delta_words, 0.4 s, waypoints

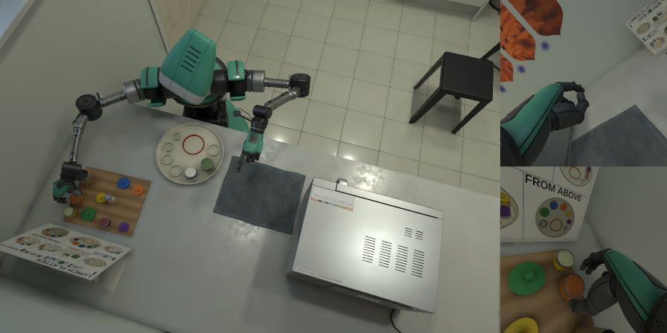R -824 1450 417, 0 100 0, -88 0 -47, 57, tips 15 10 125, 23 83 126, 6 82 126, -10 40 66, -21 39 60. L -21 1285 521, -14 88 -45, 26 47 85, 0, tips 33 -78 95, 29 -110 121, 5 -40 64, -10 -38 59, -22 -38 54. Base. Camera 1522, 0 93 36, 100 0 0

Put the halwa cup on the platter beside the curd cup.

R right 1 down 31 near 1 tipaway 0 close 27t499510500i500491500m500492500l500500500 L right 0t500500501i500500500m500500500r500500500l500500500 B500500500
